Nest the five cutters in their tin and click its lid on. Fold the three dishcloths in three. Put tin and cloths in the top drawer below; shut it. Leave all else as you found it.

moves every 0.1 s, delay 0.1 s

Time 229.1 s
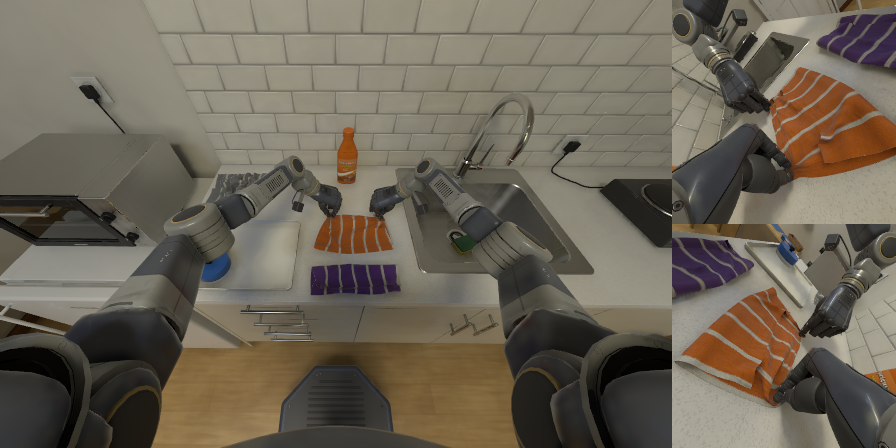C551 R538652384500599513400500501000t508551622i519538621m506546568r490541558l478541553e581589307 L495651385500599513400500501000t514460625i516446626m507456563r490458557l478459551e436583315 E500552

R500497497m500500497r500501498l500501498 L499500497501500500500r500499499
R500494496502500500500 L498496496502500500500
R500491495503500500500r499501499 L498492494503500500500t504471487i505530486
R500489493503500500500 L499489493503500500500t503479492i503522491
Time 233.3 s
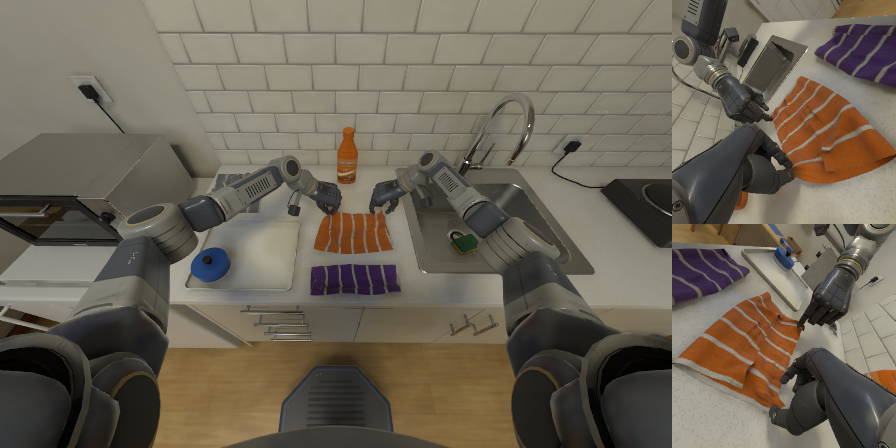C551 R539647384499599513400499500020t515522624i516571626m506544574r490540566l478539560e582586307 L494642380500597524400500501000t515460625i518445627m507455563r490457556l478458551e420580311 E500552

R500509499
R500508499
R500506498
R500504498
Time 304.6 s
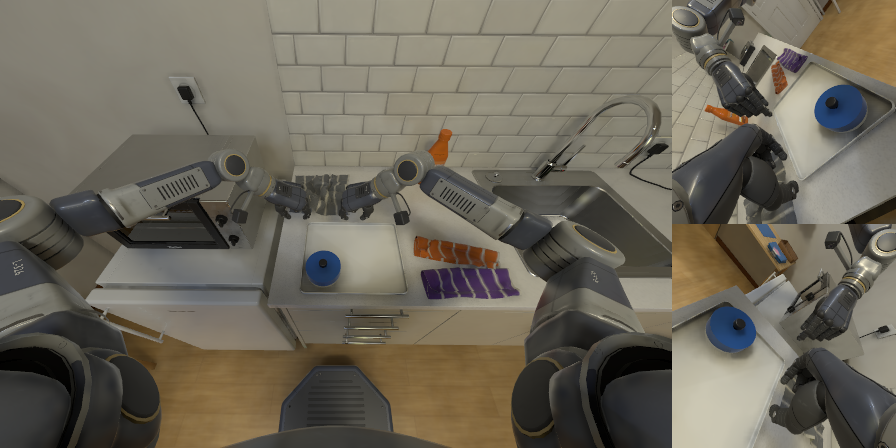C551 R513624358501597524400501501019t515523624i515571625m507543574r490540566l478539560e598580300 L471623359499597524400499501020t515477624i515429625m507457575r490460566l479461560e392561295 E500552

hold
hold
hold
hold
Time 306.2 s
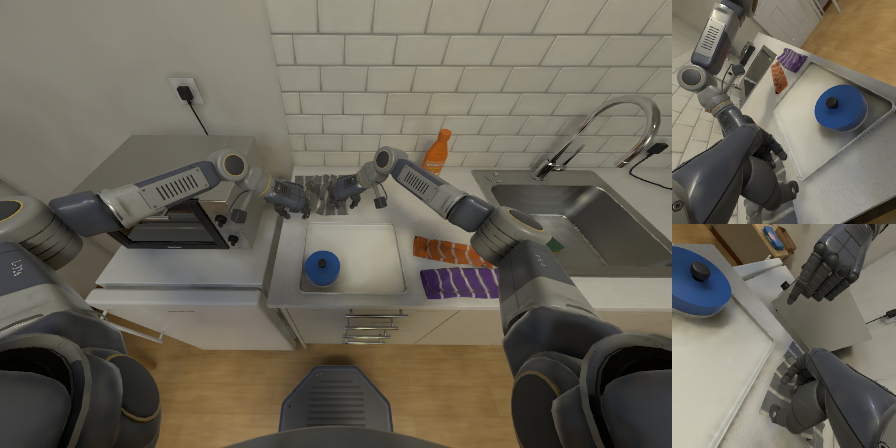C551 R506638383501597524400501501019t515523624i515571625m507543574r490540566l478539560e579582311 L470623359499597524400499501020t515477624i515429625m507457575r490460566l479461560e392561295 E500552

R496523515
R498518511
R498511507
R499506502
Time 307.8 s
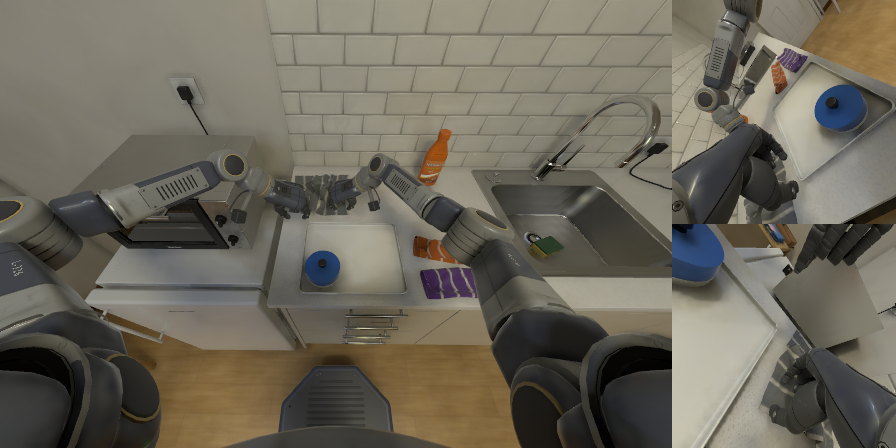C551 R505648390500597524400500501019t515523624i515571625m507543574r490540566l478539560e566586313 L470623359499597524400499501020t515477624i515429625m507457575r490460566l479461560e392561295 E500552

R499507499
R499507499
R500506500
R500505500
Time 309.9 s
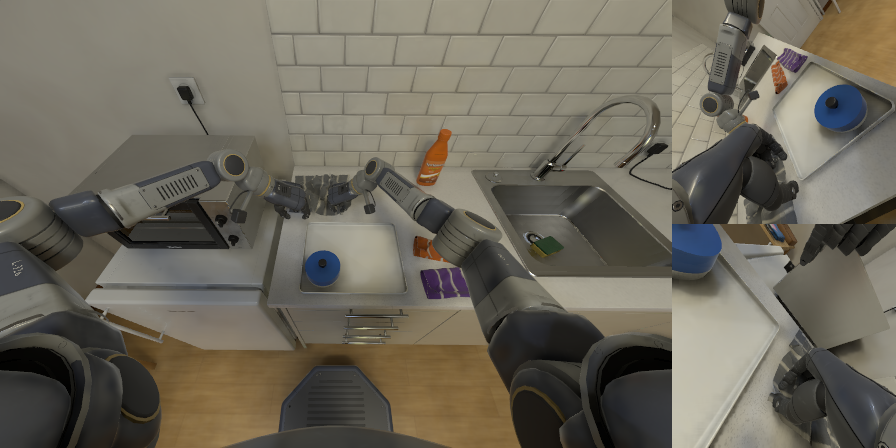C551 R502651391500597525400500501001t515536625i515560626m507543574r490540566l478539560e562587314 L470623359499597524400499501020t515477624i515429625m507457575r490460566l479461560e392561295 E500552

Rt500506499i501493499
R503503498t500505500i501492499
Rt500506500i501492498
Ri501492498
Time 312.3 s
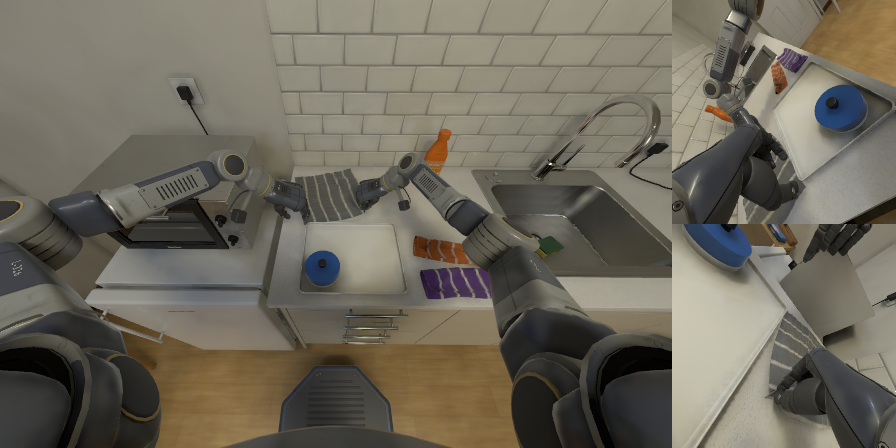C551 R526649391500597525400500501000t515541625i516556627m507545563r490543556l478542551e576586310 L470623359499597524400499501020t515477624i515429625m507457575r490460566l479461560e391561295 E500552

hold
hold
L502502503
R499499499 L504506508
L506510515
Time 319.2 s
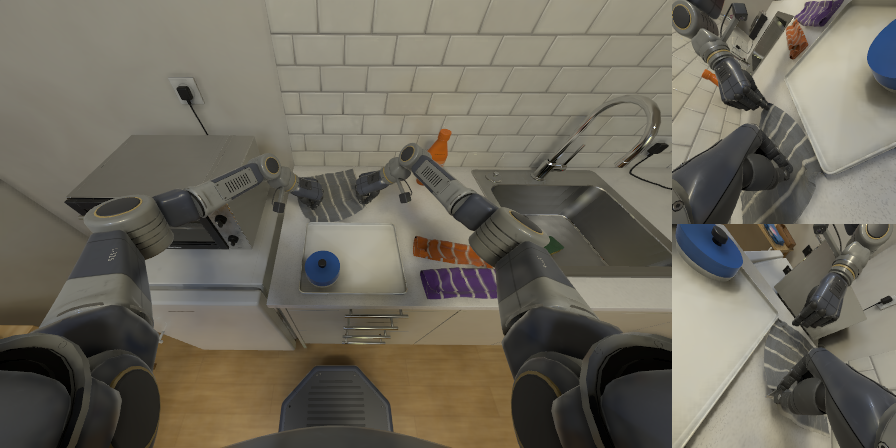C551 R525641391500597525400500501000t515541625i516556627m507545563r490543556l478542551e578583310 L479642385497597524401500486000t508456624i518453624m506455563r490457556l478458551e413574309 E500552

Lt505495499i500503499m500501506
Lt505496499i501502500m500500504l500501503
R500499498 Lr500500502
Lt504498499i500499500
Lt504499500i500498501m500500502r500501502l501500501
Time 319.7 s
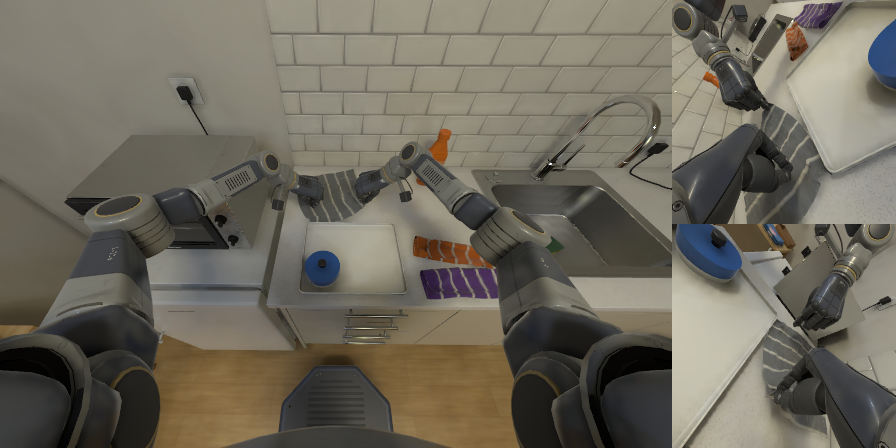C551 R525640391500597524400500501000t515541625i516556627m507545563r490543556l478542551e579583310 L479640386497597524401500488000t510459625i518451625m506456572r490459563l478461557e414573310 E500552

Lt504499500l501500502
hold
Lt504495498i501503499m500500499r500500499l500500499
Lt503494498m500500497r500499498
Lt503497499i500502499m500500498r500500498
R500501499 L500500498t502506500i498493501m499500500r500499500
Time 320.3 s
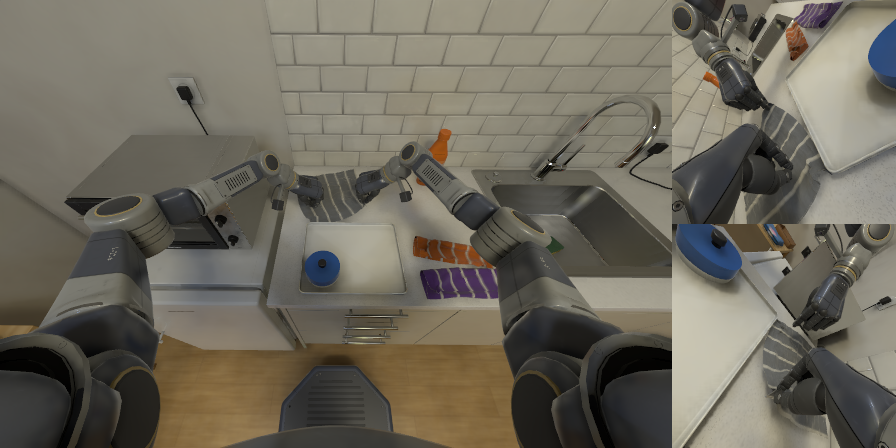C551 R525640391500597524400500501000t515541625i516556627m507545563r490543556l478542551e579583310 L479640386497597524401500488000t512458624i519449626m506456572r490460564l479461558e414573310 E500552

R499503499 L501502496t502517500i499483501m500500503r500500502l500500502
R499504499 L501504495499499500500t502520500i499479500m500500503
R499505499 L501505495t501515500i499485499r500500502e502499501
R499506499 L501505495499499500500i498493499r500500501
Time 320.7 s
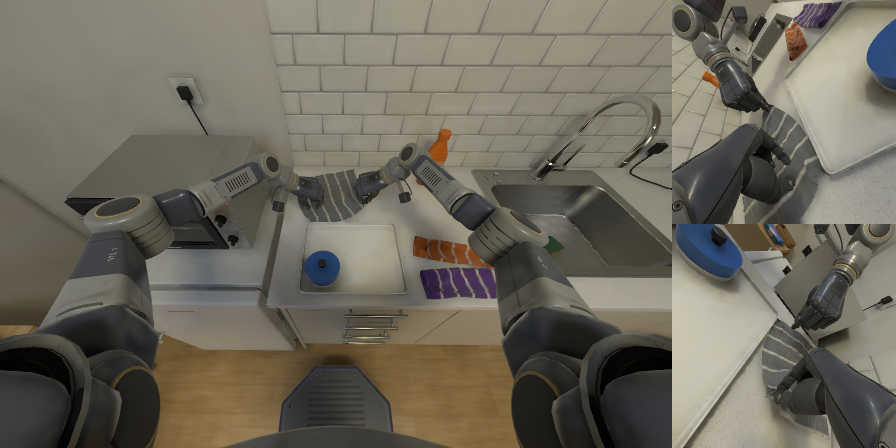C551 R525641391500597524400500501000t515541625i516556627m507545563r490543556l478542551e578583311 L480641385497597524401500487012t514472624i517435626m506456573r490460565l478461559e413574309 E500552

R500506499 L501504495t500502500
R500505499 L501505494500499500500i499500500
R499505499 L502505494500499500500t500499500i499501500
R498505499 L501505495499499500500t501499500
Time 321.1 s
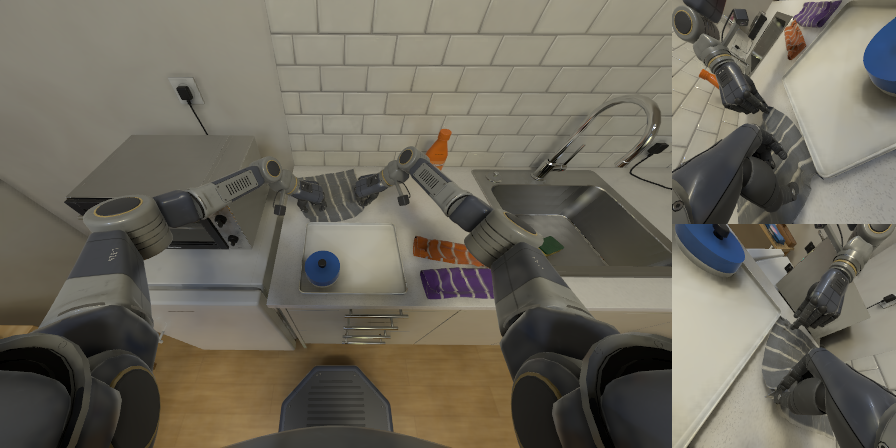C551 R525644392500597524400500501000t515541625i516556627m507545563r490543556l478542551e576584311 L480644383497597523401500486022t514479624i516428625m506456574r490460566l478461560e413574309 E500552

R499504499 L501504496499499500500
R500503499 L501502496
L501501497
R500500498 L500500498500499500500
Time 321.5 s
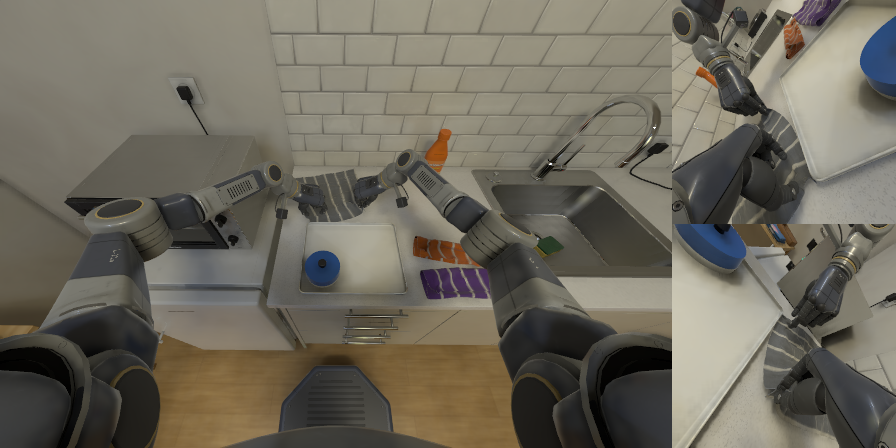C551 R524647392500597524400500501000t515541625i516556627m507545563r490543556l478542551e575585311 L481646382497598522401500485021t515478624i515428625m506456574r490460566l478461560e413575309 E500552

hold
hold
hold
L500505499
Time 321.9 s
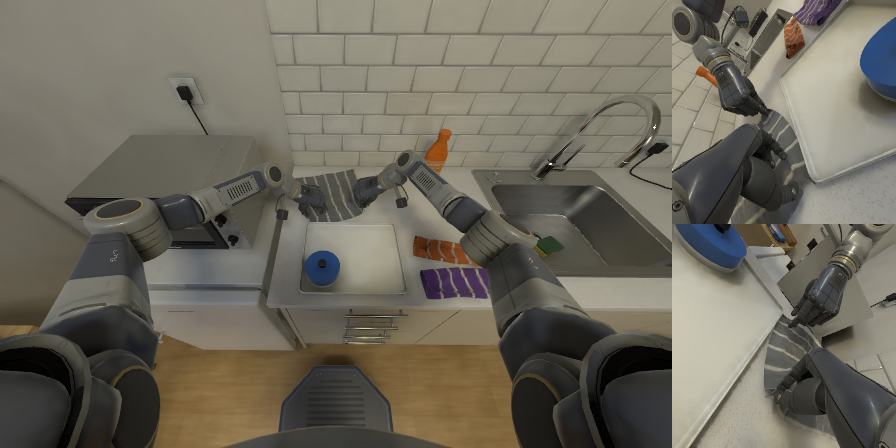C551 R524647392500597524400500501000t515541625i516556627m507545563r490543556l478542551e575585311 L481646382497598522401500484021t515478624i515428625m506456574r490460566l478461560e412575309 E500552

L500510499
L500511498
L500509498
L500507499
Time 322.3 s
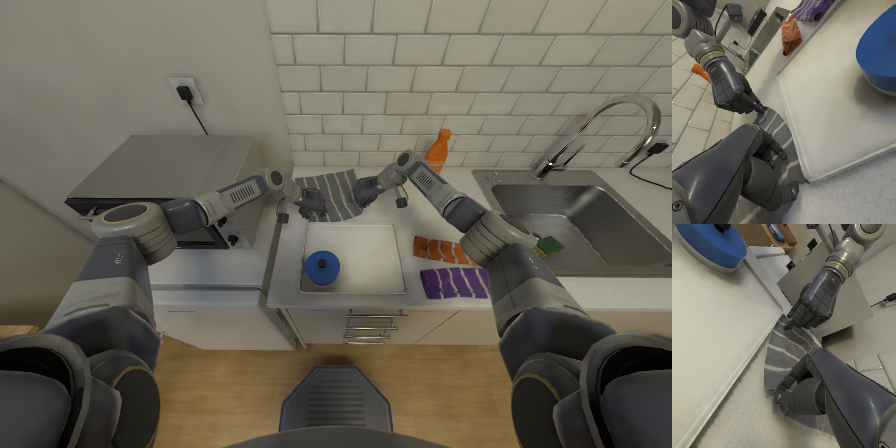C551 R524647392500597524400500501000t515541625i516556627m507545563r490543556l478542551e575585311 L480650381496598521401500484021t515478624i515428625m506456574r490460566l478461560e413577308 E500552

L501505499
hold
hold
hold
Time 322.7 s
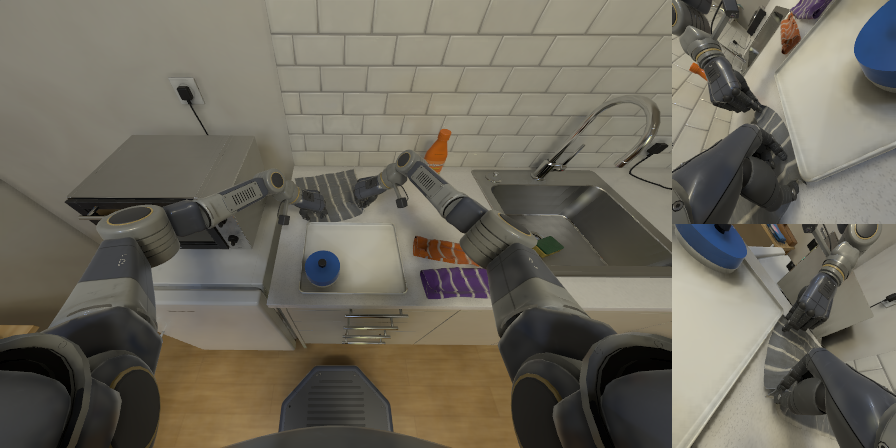C551 R524647392500597525400500501000t515541625i516556627m507545563r490543556l478542551e575585311 L481652382497598522401500484021t515478624i515429625m506456574r490460566l478461560e414579309 E500552

Lt500496500i500504500
hold
Li500505500
Lt500496500i500505500
Li501506500
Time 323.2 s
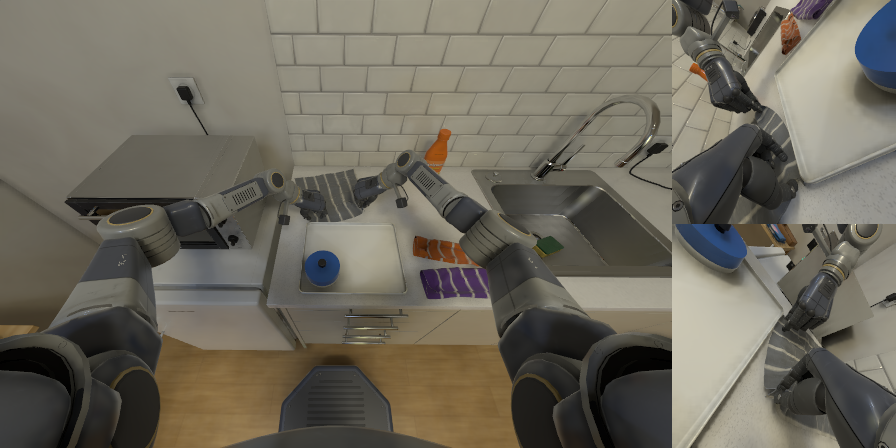C551 R524647392500597524400500501000t515541625i516556627m507545563r490543556l478542551e574585311 L481652382497598522401500484017t515475624i515431626m506456574r490460566l478461560e414579309 E500552

Lt501496500i501506500
Lt500496500i501507499
Li501508499
Lt500497500i501507499
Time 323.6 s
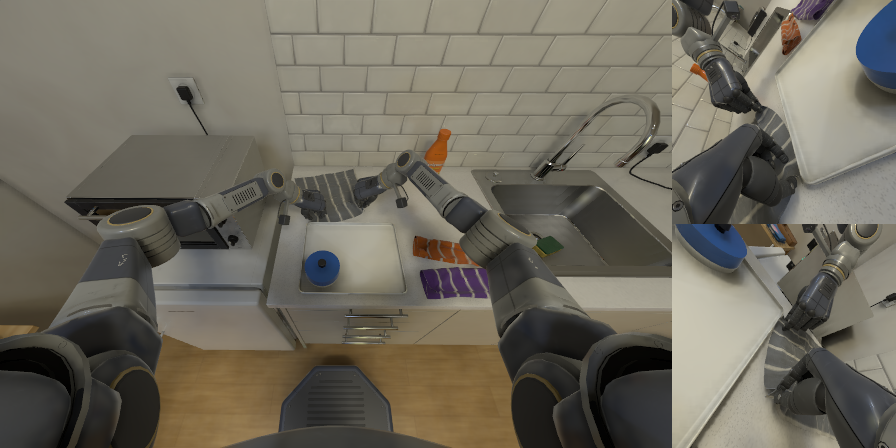C551 R524647392500597524400500501000t515541625i516556627m507545563r490543556l478542551e574585311 L481651382497598522401501484010t515471624i515435626m506456574r490460566l478461560e414579309 E500552

Lt500497500i501506500
Lt500496500i501505500
Lt500496500i501506500
Lt500496500i501508499
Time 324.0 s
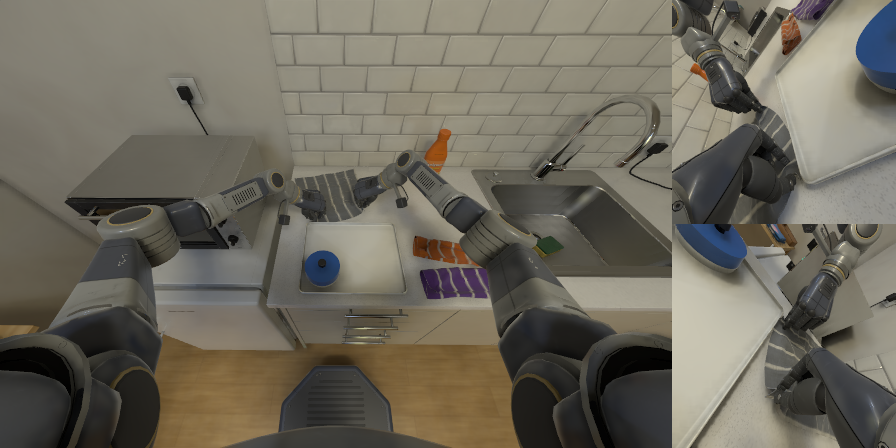C551 R524647392500597525400500501000t515541625i516556627m507545563r490543556l478542551e574585311 L481651382497598522401501484004t515467624i515439626m506456574r490460566l478461560e414579309 E500552

Lt500496500i501508499
Lt500496500i501508499
L498503498t500496500i501508499
Lt500496500i501508498
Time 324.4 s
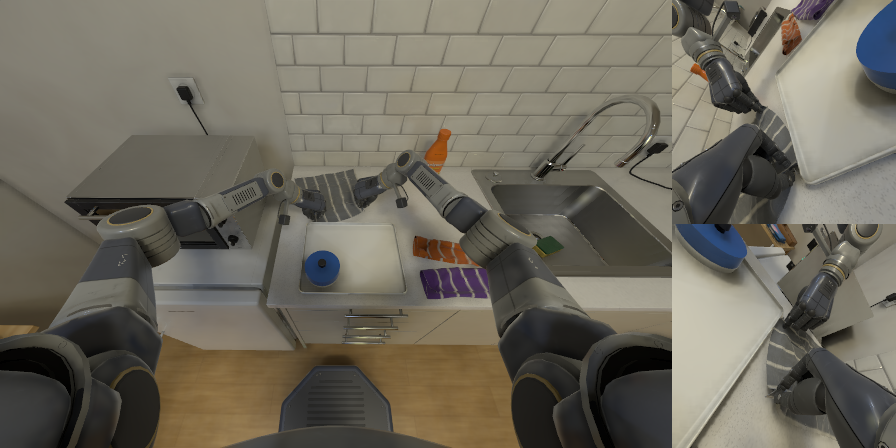C551 R524647392500597524400500501000t515541625i516556627m507545563r490543556l478542551e574585311 L481651382497598522401501484000t515463624i516444627m506456574r490460566l478461560e414579309 E500552

Lt500494500i501508498
Lt500493500
Lt501495499i501504499
L499503499t502489496i502512496m500500499r500500499l501500499
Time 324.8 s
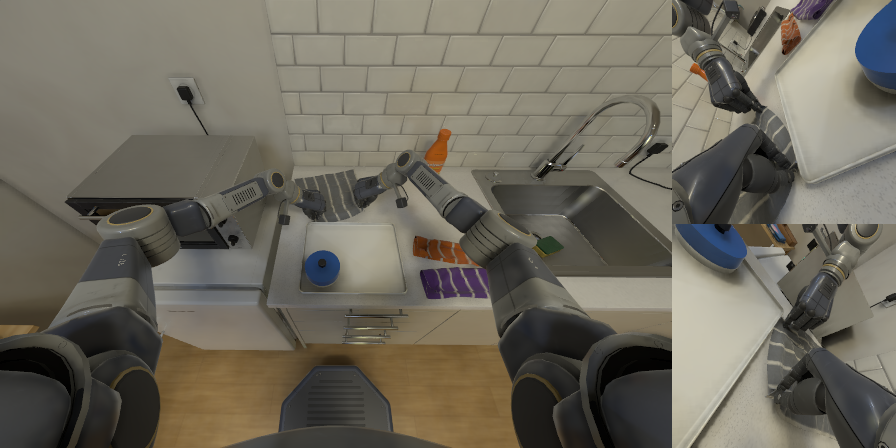C551 R524647392500597525400500501000t515541625i516556627m507545563r490543556l478542551e574585311 L481651382497598522401500484000t514461626i516446626m506456574r490460566l478461560e414579309 E500552

Lt503481492i504520492m500500497r500500497l501500497
Lt503476490i504524489
Lm500500497r500500497l501500497
Lm500500497r500500497l501500498
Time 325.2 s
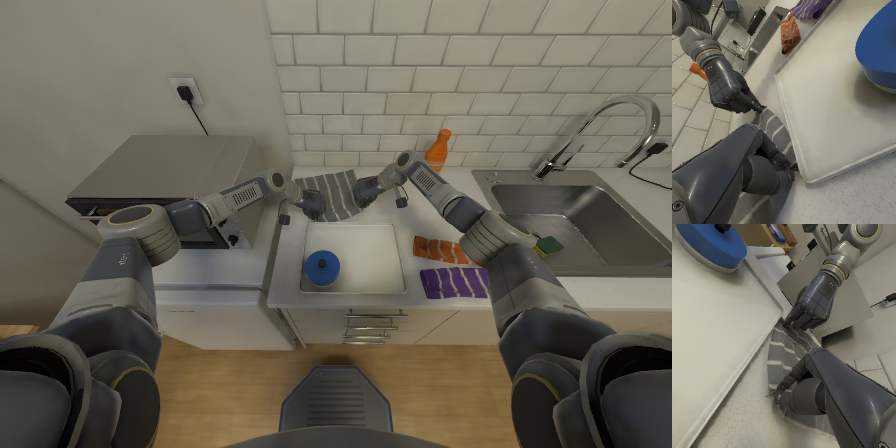C551 R524647392500597525400500501000t515541625i516556627m507545563r490543556l478542551e574585311 L481651382497598522401500484000t514462625i516447626m506456572r490460563l479461557e414579309 E500552

L500503498m500500497l501500498
L500503498m500500497r500500497l500500498
L501503498m500500497l500500498
Lm500500497r500499497l500500498
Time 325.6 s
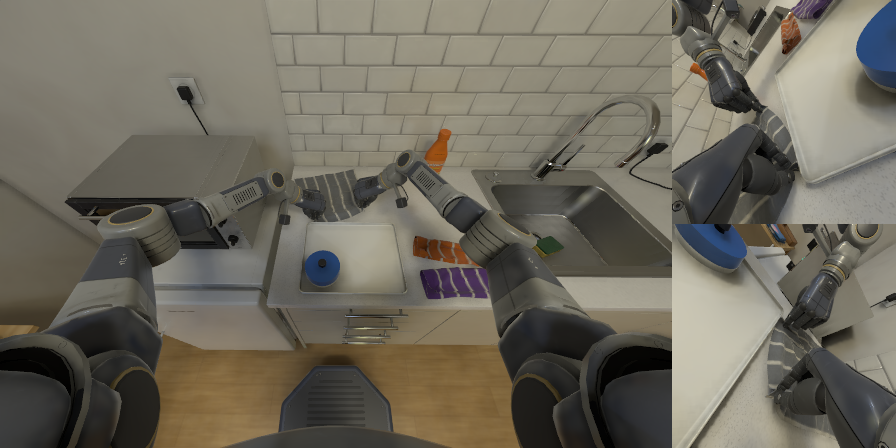C551 R524647392500597525400500501000t515541625i516556627m507545563r490543556l478542551e575585311 L481651382497598522401500484000t515462625i517447626m506456568r490460560l479461555e414579309 E500552

L501503498m500500497l500499498
L502503498m500500497r500499498
Lm500499498
L502503498r499499499l500499499
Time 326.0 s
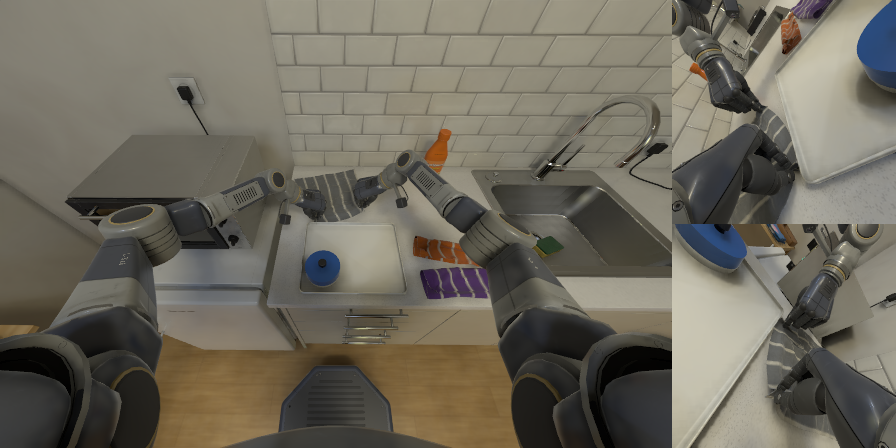C551 R524647392500597525400500501000t515541625i516556627m507545563r490543556l478542551e575585311 L482651382497598522401500484000t515462625i517447626m506456564r490459557l479460552e415579309 E500552

L502503498
Lr500499499l500499499
Lr500499499
hold
hold
Lr500499500
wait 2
R501498499 L501500499
R501495499 L500496500
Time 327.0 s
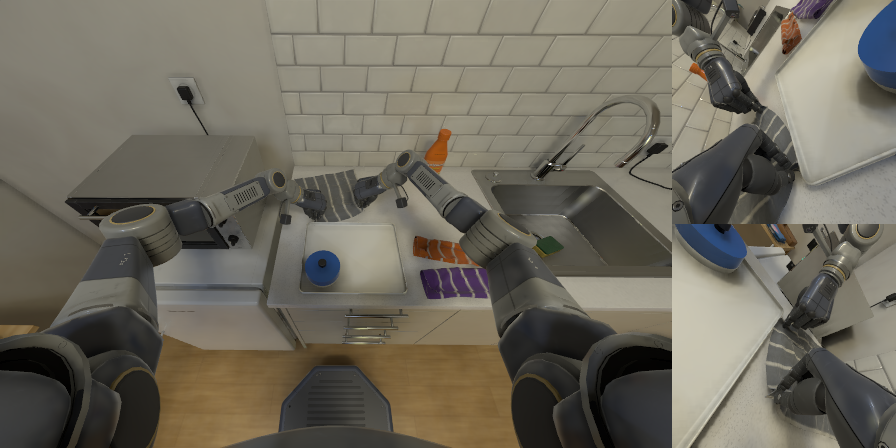C551 R524647392500597525400500501000t515541625i516556627m507545563r490543556l478542551e575585311 L482651382497598522401500484000t515462625i517447626m506455563r490457556l478458551e415579309 E500552

R501491498500499500500 L499490503500501500500
R501489498500498500500 L499485504501503500500t501482494i502518493m500500499e504492505
R501488498 L499483505501504500500t501487496i501513495
R501488498501498500500 L498483506501504500500
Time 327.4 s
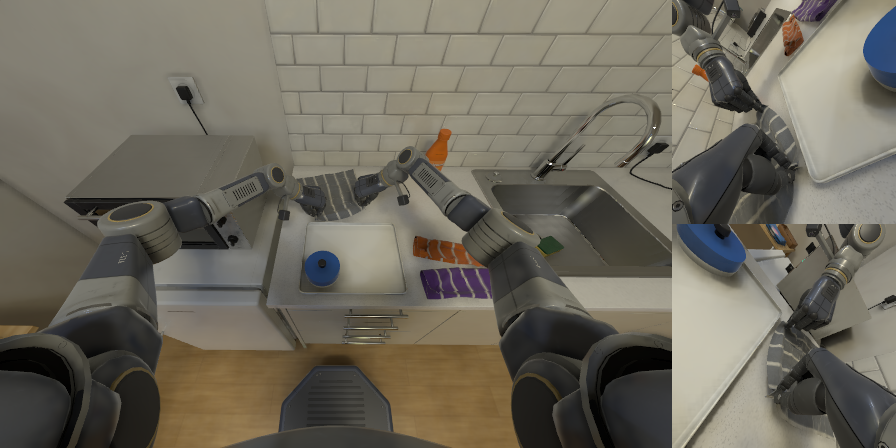C551 R524644392500597524400500499000t515541625i516556627m507545563r490543556l478542551e575584311 L481648384497597522401500486000t515461625i518447626m506455563r490457556l478458551e415577310 E500552

R501488498500498500500 L499484507501504500500
R501489498500498500500 L499485506501505500500
R500491498 L499488504501504500500
R500493499500499500500 L500492502501502500500
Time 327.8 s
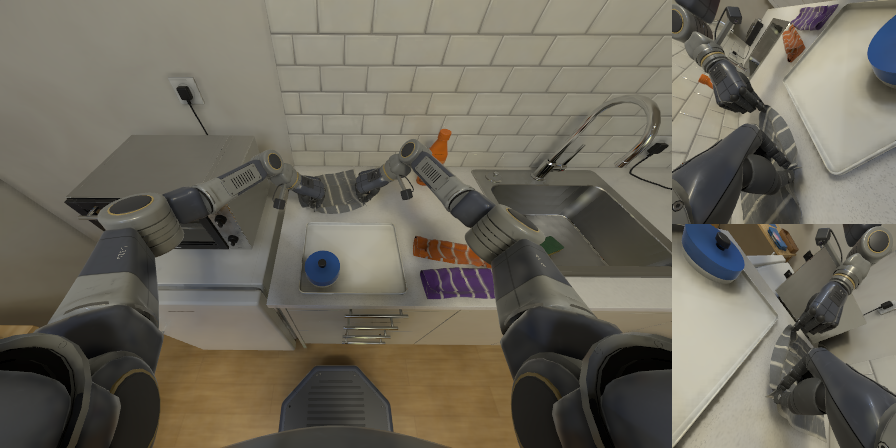C551 R525639392499597525400500496000t515541625i516556627m507545563r490543556l478542551e576582311 L481641387499597524400500493000t514461625i516447626m506455562r490457556l478458551e417574311 E500552

L500495501501501500500
hold
hold
hold
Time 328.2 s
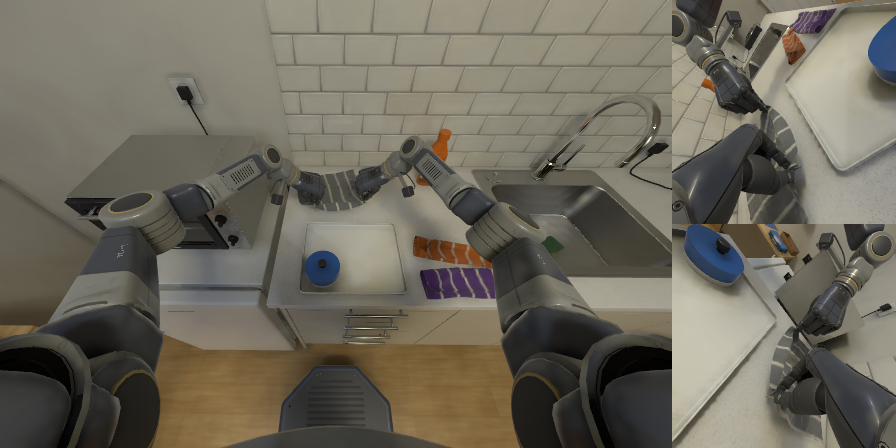C551 R525637392499597525400500495000t515541625i516556627m507545563r490543556l478542551e576581312 L481639388499597525400500495000t514461625i516447626m506455562r490457556l478458551e418573312 E500552

hold
R500493498 L499494500
R500486499501501500500e503492502 L499487501501501501500
R499478500e503488503 L499479504
R499471501501502500500e503486503 L499473505501502500500
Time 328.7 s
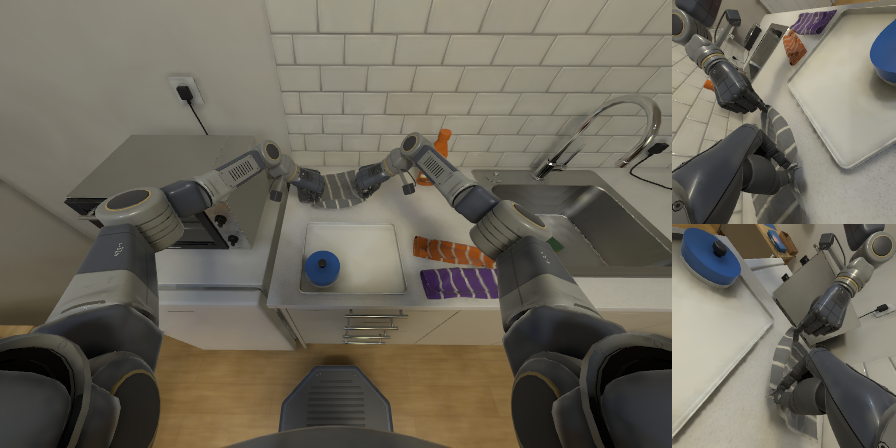C551 R525635392499597525400500496000t515541625i516556627m507545563r490543556l478542551e578580312 L481636389499597525400500496000t514461625i516447626m506455562r490457556l478458551e418572312 E500552

R499468501501502500500 L498469506
R499468501501502500500 L498468507501502500500e507484505
R498467501501502500500 L499469505501502500500e506483504
R498467500 L498469503501502500500e505484504
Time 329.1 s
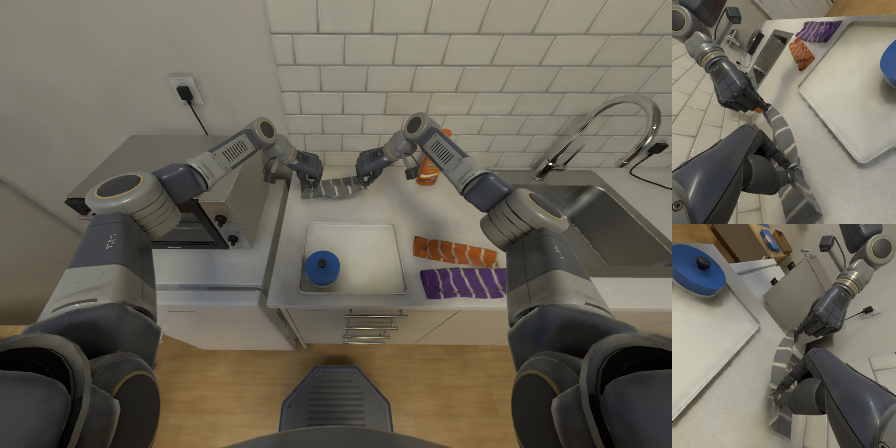C551 R524620394500596527400500499000t515541625i516556627m507545563r490543556l478542551e580574313 L480622393499596527400500499000t514461625i516447626m506455562r490457556l478458551e419565314 E500552

R498468498501501500500 L498468501
R498468497 L498468498
R499467496 L498468496
R498467496e498482502 L498468496
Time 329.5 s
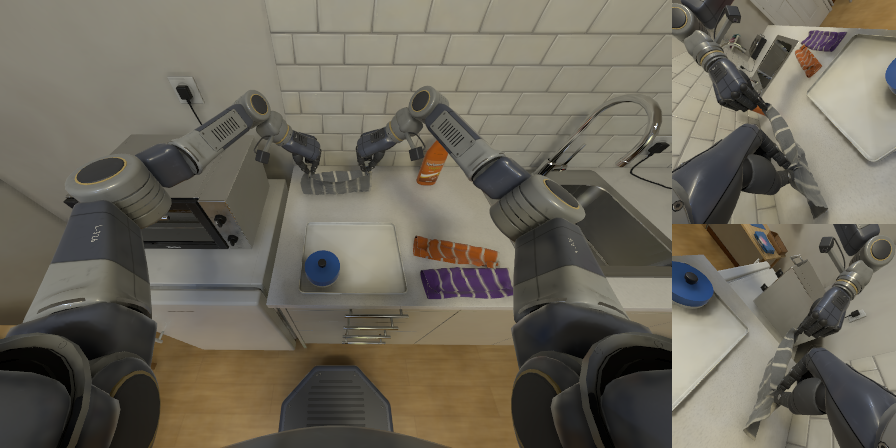C551 R523607394500596528400500500000t515541625i516556627m507545563r490543556l478542551e581567313 L479609394500596527400500500000t514461625i516447626m506455562r490457556l478458551e418558314 E500552

R498468496e497481503 L498468496
R498468496499500500500e495483502 L499468496
R498468495e493482504 L499468496499500500500e505493501
R499470495498500500500 L499470496498500500500e507483500
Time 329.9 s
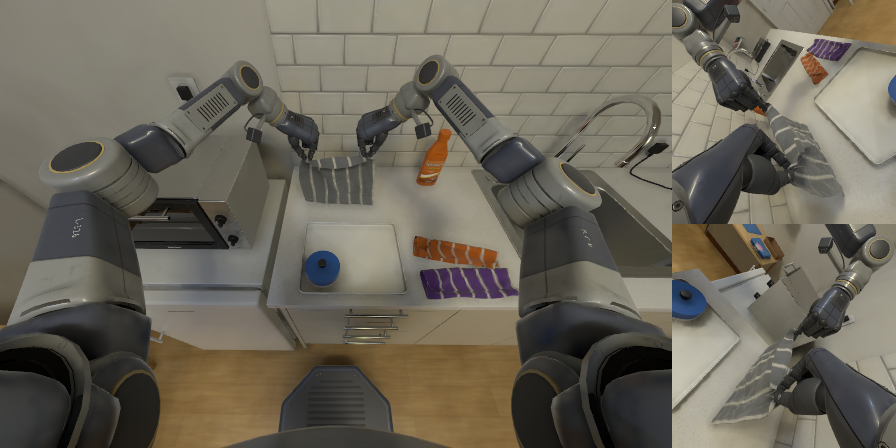C551 R522591392500596527400500500000t515541625i516556627m507545563r490543556l478542551e581560314 L478594392500596527400500500000t514461625i516447626m506455562r490457556l478458551e417551314 E500552

R500477496 L499477496498500500500e507483500
R500484497499500500500 L499483497e506492501
R499491498 L500492497499500500500e505496501
Le505499502
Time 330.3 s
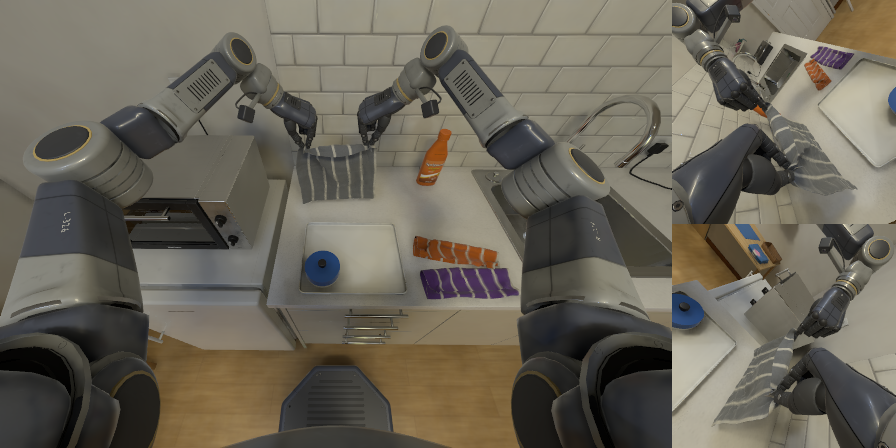C551 R522582391500597525400500500000t515541625i516556627m507545563r490543556l478542551e579554315 L478584391500597525400500500000t514461625i516447626m506455562r490457556l478458551e419545313 E500552

R500500498
hold
hold
hold
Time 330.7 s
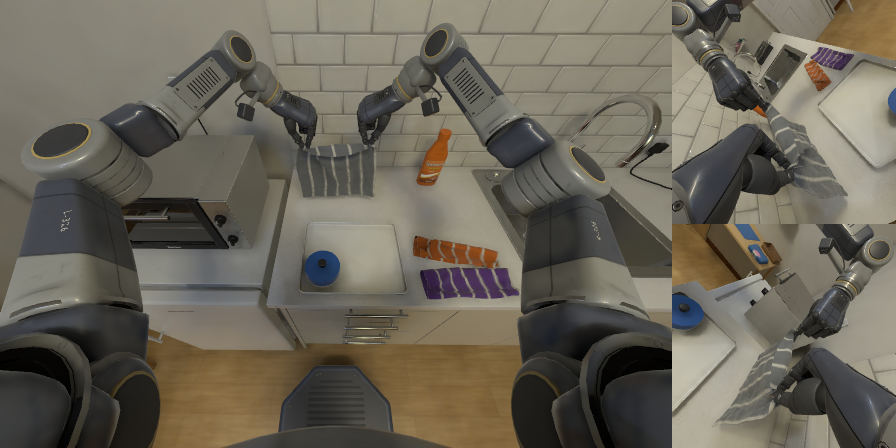C551 R522582391500597525400500500000t515541625i516556627m507545563r490543556l478542551e579553315 L478584391500597524400500500000t514461625i516447626m506455562r490457556l478458551e419545313 E500552

hold
L500499497
hold
hold
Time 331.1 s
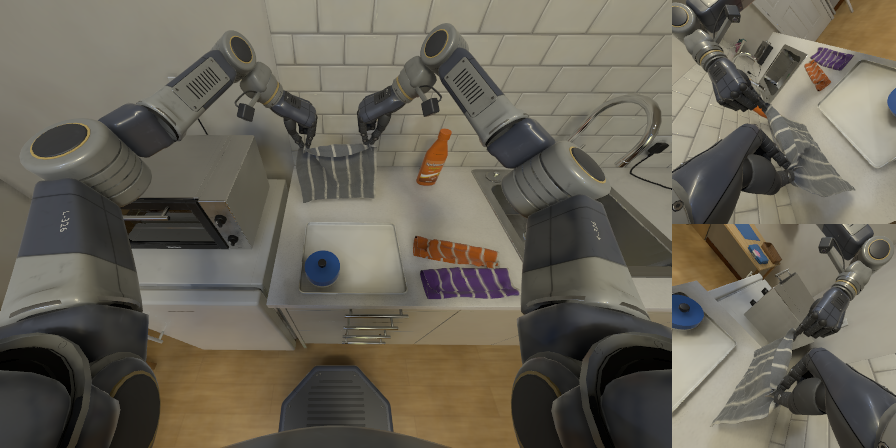C551 R522582391500597525400500500000t515541625i516556627m507545563r490543556l478542551e579553315 L478584391500597524400500500000t514461625i516447626m506455562r490457556l478458551e419545313 E500552

hold
hold
hold
hold
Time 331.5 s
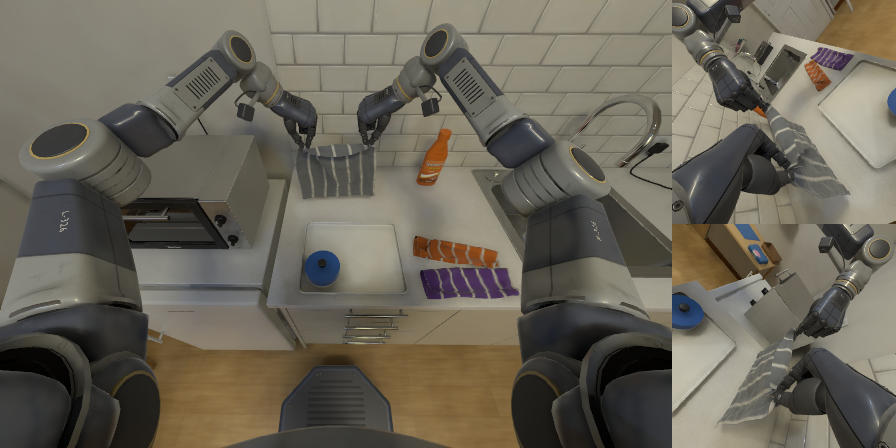C551 R522582391500597525400500500000t515541625i516556627m507545563r490543556l478542551e579553315 L478584391500597525400500500000t514461625i516447626m506455562r490457556l478458551e419544313 E500552

hold
hold
hold
hold
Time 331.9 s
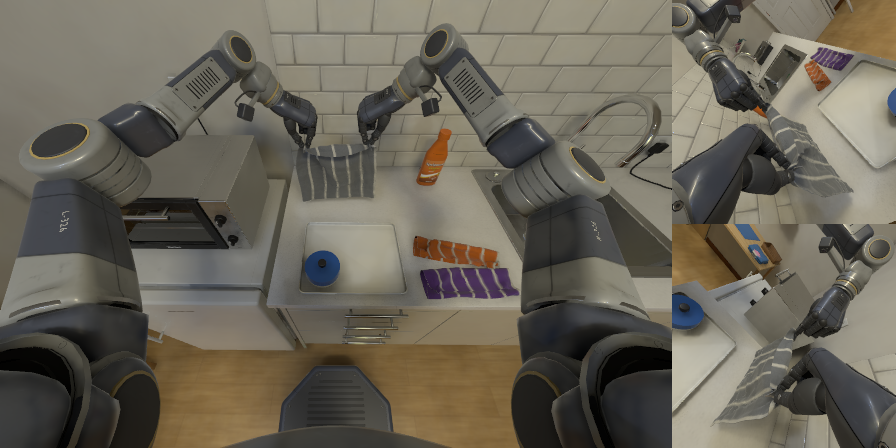C551 R522582391500597525400500500000t515541625i516556627m507545563r490543556l478542551e579553315 L478584391500597525400500500000t514461625i516447626m506455562r490457556l478458551e419544313 E500552

hold
hold
hold
hold
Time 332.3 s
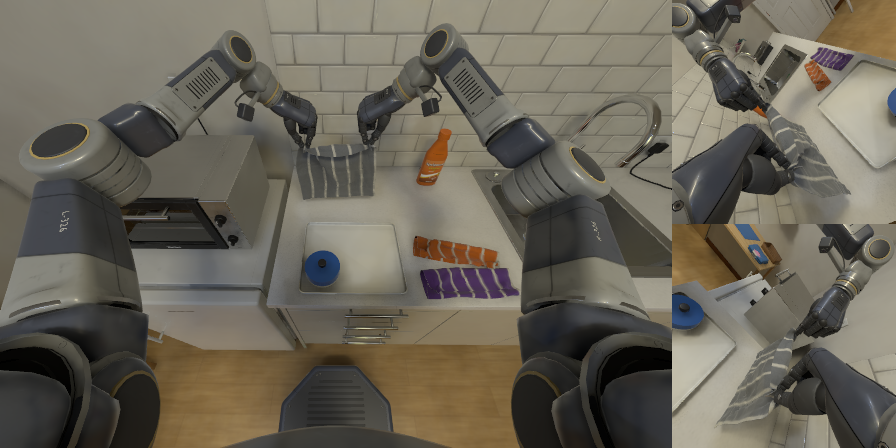C551 R522582391500597525400500500000t515541625i516556627m507545563r490543556l478542551e579553315 L478584391500597525400500500000t514461625i516447626m506455562r490457556l478458551e419544313 E500552

hold
B500496500
B500488500
B500478500
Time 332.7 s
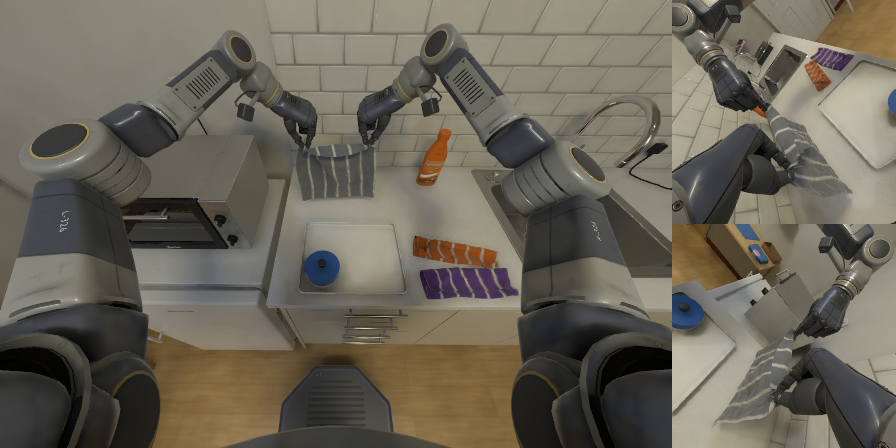C551 R522582391500597525400500500000t515541625i516556627m507545563r490543556l478542551e580553315 L478584391500597525400500500000t514461625i516447626m506455562r490457556l478458551e419544313 E500552

B500469500
B499461500
B499454500
L502499498 B500448500
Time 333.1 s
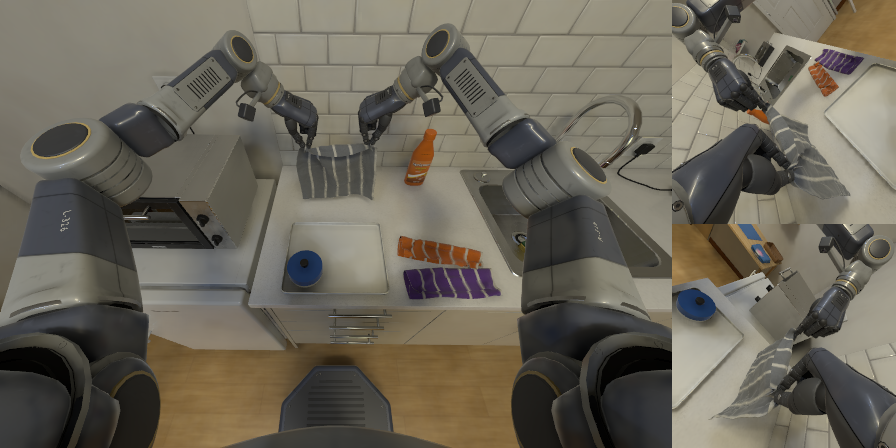C551 R523582391500597525400500500000t515541625i516556627m507545563r490543556l478542551e578553315 L479584391500597524400500500000t514461625i516447626m506455562r490457556l478458551e417544313 E500552

B500444500
B499441501
B499438501
B500437500
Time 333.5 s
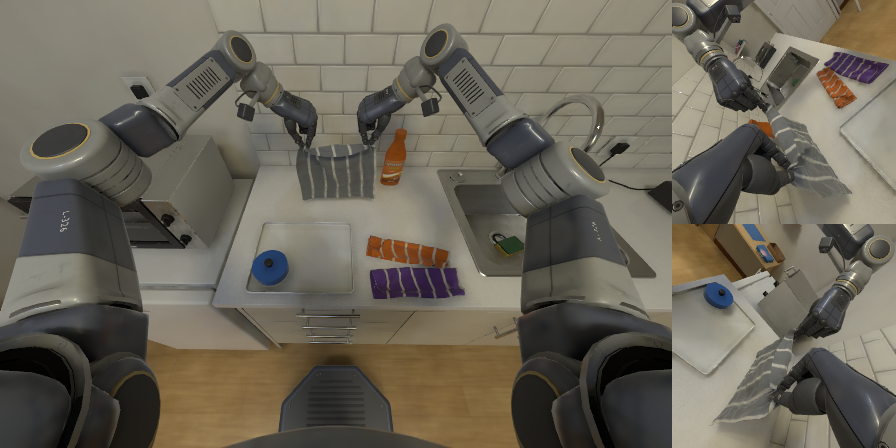C551 R522582391500597525400500500000t515541625i516556627m507545563r490543556l478542551e576553315 L478584391500597524400500500000t514461625i516447626m506455562r490457556l478458551e416544313 E500552

B500438500
B500440500
B499443500
B499447500
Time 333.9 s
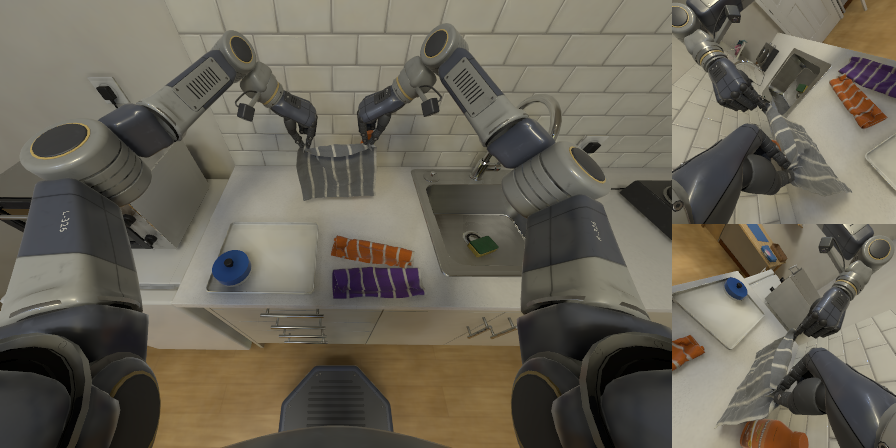C551 R522582391500597525400500500000t515541625i516556627m507545563r490543556l478542551e579553315 L478584391500597525400500500000t514461625i516447626m506455562r490457556l478458551e418545313 E500552

B500453500
B500460500
B500468500
B500477500
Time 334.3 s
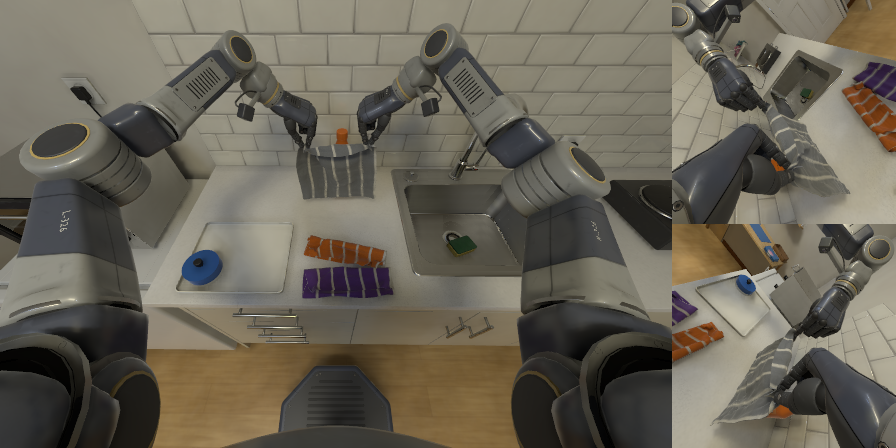C551 R522582391500597525400500500000t515541625i516556627m507545563r490543556l478542551e576553315 L478584391499597525400499500000t514461625i516447626m506455562r490457556l478458551e416544313 E500552

B500486500
hold
hold
hold
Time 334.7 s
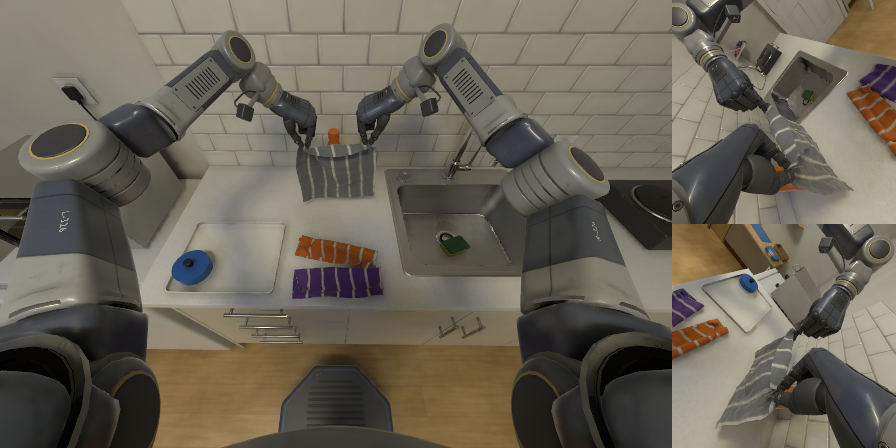C551 R521582391500597525400500500000t515541625i516556627m507545563r490543556l478542551e578553315 L477584391500597525400500500000t514461625i516447626m506455562r490457556l478458551e418545313 E500552

hold
hold
hold
hold
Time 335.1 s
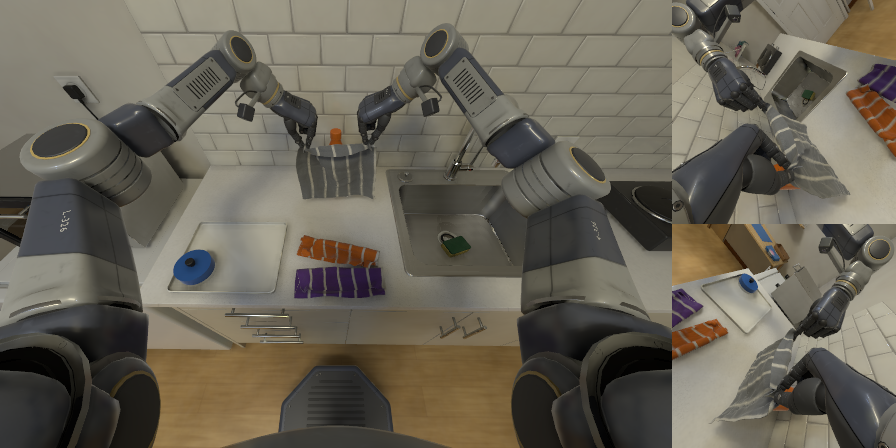C551 R522582391500597525400500500000t515541625i516556627m507545563r490543556l478542551e579553315 L478584391500597524400500500000t514461625i516447626m506455562r490457556l478458551e419545313 E500552

hold
hold
hold
hold
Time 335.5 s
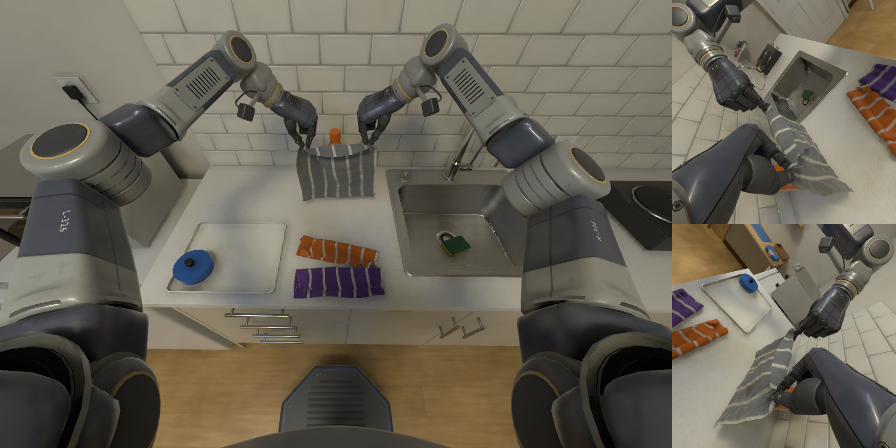C551 R522582391500597525400500500000t515541625i516556627m507545563r490543556l478542551e579553315 L478584391500597525400500500000t514461625i516447626m506455562r490457556l478458551e419544313 E500552

R500499498
hold
hold
hold
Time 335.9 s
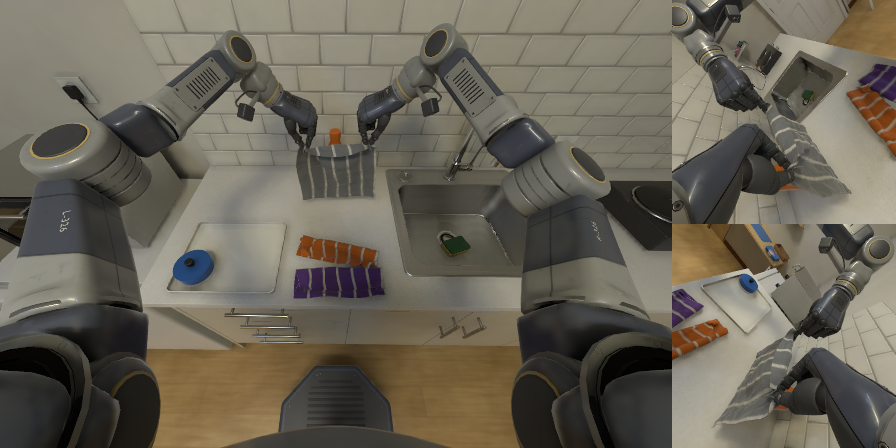C551 R522582391500597525400500500000t515541625i516556627m507545563r490543556l478542551e579553315 L478584391500597525400500500000t514461625i516447626m506455562r490457556l478458551e419544313 E500552

hold
hold
hold
hold
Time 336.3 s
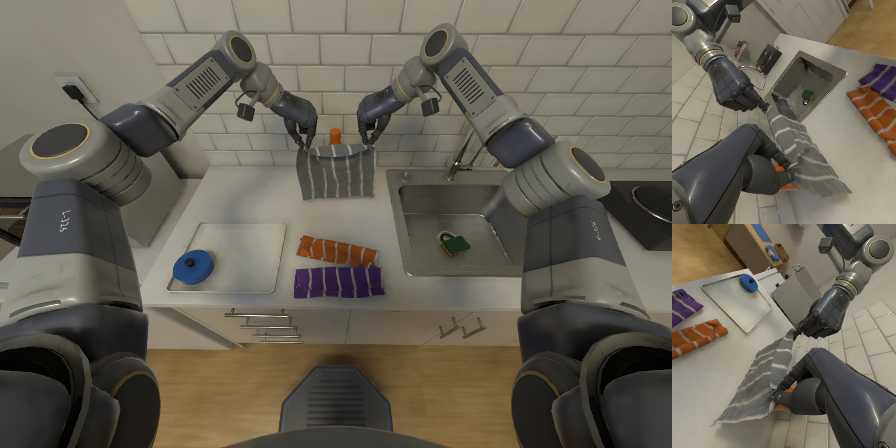C551 R522582391500597525400500500000t515541625i516556627m507545563r490543556l478542551e579553315 L478584391500597525400500500000t514461625i516447626m506455562r490457556l478458551e419545313 E500552

hold
hold
hold
hold
